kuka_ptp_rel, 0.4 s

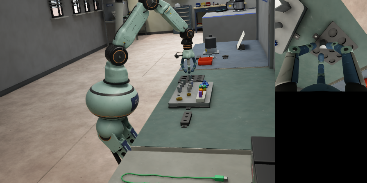R joints -37 27 105 -7 42 -56, 375 291 63, -1 -1 -100, -14 99 0, 32, tips 0 -24 146, 21 12 146, -21 12 147. Torso joints 282. Base. Camera 627 -1763 572, -28 92 -29, 96 26 -11

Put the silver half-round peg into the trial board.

PTP_REL {A1 -0.32, A2 1.19, A3 -0.53, A4 -0.12, A5 -0.52, A6 -2.10}
GRIP(31.6)
